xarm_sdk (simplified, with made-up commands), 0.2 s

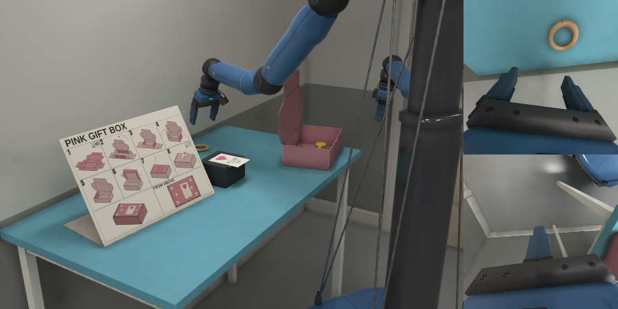R 510 -334 68, 7 16 -99, -68 73 7, 0. L 704 361 109, 34 9 -94, -21 98 2, 82. Base. Camera -1148 1023 697, 86 -36 -35, -40 -92 -2
right.set_servo_cartesian([510.2, -333.6, 68.1, 176.2, 9.1, -137.5])
right.set_gripper_position(0)
left.set_servo_cartesian([703.7, 361.1, 108.9, 178.9, 20.3, -168.1])
left.set_gripper_position(742)
base.move(0.0, 0.0, 0.0)

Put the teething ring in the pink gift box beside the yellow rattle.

right.set_servo_cartesian([510.2, -333.7, 68.1, 176.2, 9.1, -137.5])
left.set_servo_cartesian([682.2, 381.3, 81.3, 179.6, 21.6, -164.6])
base.move(0.0, -0.1, 0.0)
